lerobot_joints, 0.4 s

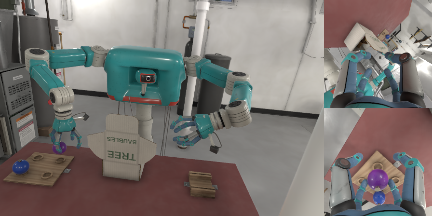R joints 77 57 -85 94 -91 74 -124, 484 -264 83, -1 -1 -100, 100 -5 -1, 81, tips 0 -51 124, 51 0 123, 0 44 123, -45 0 124. L joints 76 51 -74 56 -27 73 1, 578 182 232, -6 -87 -49, 100 -7 0, 46, tips 0 29 123, 29 0 123, 0 -30 123, -30 0 123. Torso joints 459. Base. Camera 1201 130 564, -93 -1 -36, -5 99 9
{"right_j1.pos": 76.5, "right_j2.pos": 56.7, "right_j3.pos": -84.7, "right_j4.pos": 94.1, "right_j5.pos": -91.2, "right_j6.pos": 73.8, "right_j7.pos": -124.1, "right_grip.pos": 65, "right_thumb_x.pos": 0.0, "right_thumb_y.pos": -51.1, "right_thumb_z.pos": 123.5, "right_index_x.pos": 51.1, "right_index_y.pos": 0.0, "right_index_z.pos": 123.3, "right_middle_x.pos": 0.0, "right_middle_y.pos": 43.8, "right_middle_z.pos": 123.3, "right_ring_x.pos": -44.6, "right_ring_y.pos": 0.0, "right_ring_z.pos": 123.8, "left_j1.pos": 75.8, "left_j2.pos": 50.9, "left_j3.pos": -74.0, "left_j4.pos": 56.4, "left_j5.pos": -27.0, "left_j6.pos": 72.5, "left_j7.pos": 1.4, "left_grip.pos": 36, "left_thumb_x.pos": 0.0, "left_thumb_y.pos": 29.4, "left_thumb_z.pos": 123.0, "left_index_x.pos": 29.4, "left_index_y.pos": 0.0, "left_index_z.pos": 123.1, "left_middle_x.pos": 0.0, "left_middle_y.pos": -29.7, "left_middle_z.pos": 123.1, "left_ring_x.pos": -29.8, "left_ring_y.pos": 0.0, "left_ring_z.pos": 122.8, "t1.pos": 458.8, "forward.pos": 0.0, "left.pos": 0.0, "turn_left.pos": 0.0}

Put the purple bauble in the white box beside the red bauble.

{"right_j1.pos": 82.0, "right_j2.pos": 53.9, "right_j3.pos": -82.4, "right_j4.pos": 98.7, "right_j5.pos": -88.4, "right_j6.pos": 79.2, "right_j7.pos": -116.0, "right_grip.pos": 62, "right_thumb_x.pos": 0.0, "right_thumb_y.pos": -51.1, "right_thumb_z.pos": 123.5, "right_index_x.pos": 51.4, "right_index_y.pos": 0.0, "right_index_z.pos": 123.3, "right_middle_x.pos": 0.0, "right_middle_y.pos": 39.8, "right_middle_z.pos": 123.1, "right_ring_x.pos": -40.5, "right_ring_y.pos": 0.0, "right_ring_z.pos": 123.7, "left_j1.pos": 75.7, "left_j2.pos": 50.9, "left_j3.pos": -74.0, "left_j4.pos": 56.3, "left_j5.pos": -27.0, "left_j6.pos": 72.5, "left_j7.pos": 1.3, "left_grip.pos": 36, "left_thumb_x.pos": 0.0, "left_thumb_y.pos": 29.5, "left_thumb_z.pos": 123.0, "left_index_x.pos": 29.7, "left_index_y.pos": 0.0, "left_index_z.pos": 123.2, "left_middle_x.pos": 0.0, "left_middle_y.pos": -30.3, "left_middle_z.pos": 122.9, "left_ring_x.pos": -30.1, "left_ring_y.pos": 0.0, "left_ring_z.pos": 122.9, "t1.pos": 458.8, "forward.pos": 0.1, "left.pos": 0.0, "turn_left.pos": 0.0}
